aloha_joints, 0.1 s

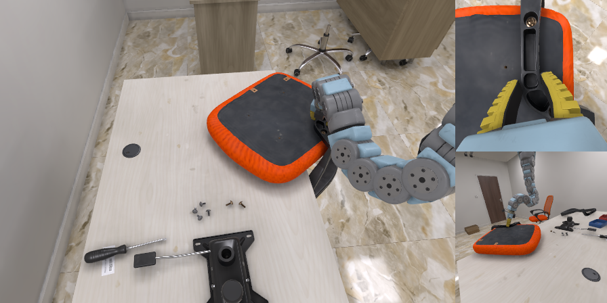R joints 26 -1 -11 31 -41 -34 -139, 452 -265 95, 4 -40 -92, -100 -8 -1, 36. Torso joints 372. Base. Camera 242 542 854, 40 -48 -78, -78 -63 -2
[0.446, -0.009, -0.186, 0.537, -0.723, -0.591, -2.424, 0.39, 0.372, 0.000, 0.000, 0.000]

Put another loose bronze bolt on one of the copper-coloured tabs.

[0.398, -0.025, -0.197, 0.548, -0.736, -0.598, -2.399, 0.03, 0.372, 0.000, 0.000, 0.000]
